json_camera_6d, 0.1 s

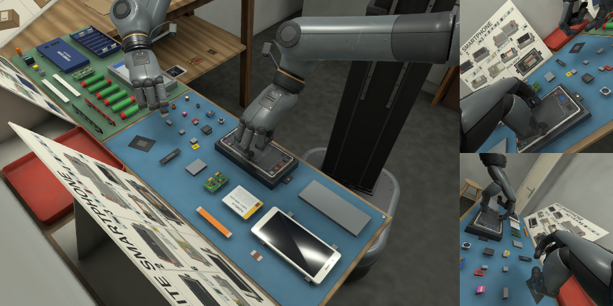R -158 -93 802, 10 87 47, 26 44 -86, 6, tips 17 30 107, 25 62 109, 6 44 75, -13 40 67. L 56 -22 770, -1 69 73, 71 -51 49, 40, tips 17 -18 124, 26 -74 125, 6 -75 124, -13 -41 67. Camera 604, -1 -67 -74
{"right": {"position": [-0.158, -0.093, 0.802], "rotation": [0.961, -0.210, 0.180, 0.257, 0.438, -0.862], "gripper": 0.006, "thumb": [0.017, 0.030, 0.107], "index": [0.025, 0.062, 0.109], "middle": [0.006, 0.044, 0.075], "ring": [-0.013, 0.040, 0.067]}, "left": {"position": [0.056, -0.022, 0.770], "rotation": [-0.708, -0.519, 0.479, 0.707, -0.510, 0.490], "gripper": 0.040, "thumb": [0.017, -0.018, 0.124], "index": [0.026, -0.074, 0.125], "middle": [0.006, -0.075, 0.124], "ring": [-0.013, -0.041, 0.067]}}

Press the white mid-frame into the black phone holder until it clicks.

{"right": {"position": [-0.158, -0.093, 0.802], "rotation": [0.961, -0.210, 0.180, 0.257, 0.438, -0.862], "gripper": 0.007, "thumb": [0.017, 0.030, 0.107], "index": [0.025, 0.063, 0.109], "middle": [0.006, 0.044, 0.075], "ring": [-0.013, 0.040, 0.067]}, "left": {"position": [0.056, -0.020, 0.772], "rotation": [-0.708, -0.519, 0.479, 0.707, -0.510, 0.490], "gripper": 0.036, "thumb": [0.017, -0.019, 0.124], "index": [0.026, -0.074, 0.124], "middle": [0.006, -0.075, 0.125], "ring": [-0.013, -0.040, 0.067]}}
